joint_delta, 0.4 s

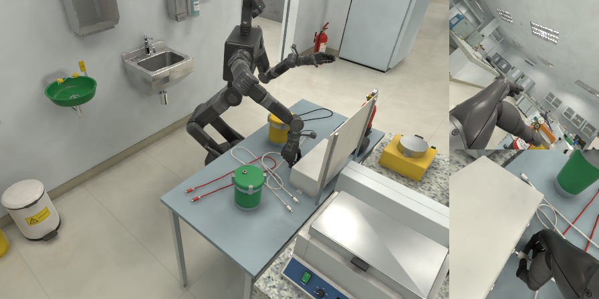R joints -43 109 10 88 -92 54 -45, 407 -586 29, 35 28 -90, -40 -82 -41, 2, tips 18 34 106, 18 58 107, 6 46 63, -11 43 55, -22 42 50. L joints 18 13 -30 130 -22 -39 110, 483 31 309, 60 -79 7, -74 -59 -33, 96, tips 15 12 123, 21 -106 124, 4 -106 125, -13 -107 122, -28 -104 102. Torso joints 276. Base. Camera 342 -1832 1126, -18 74 -64, 97 24 0

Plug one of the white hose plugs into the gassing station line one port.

R471518518477528500503498t501513494i503486491m500500500r500500501l501500501 L500499499499500500500500 B500500500
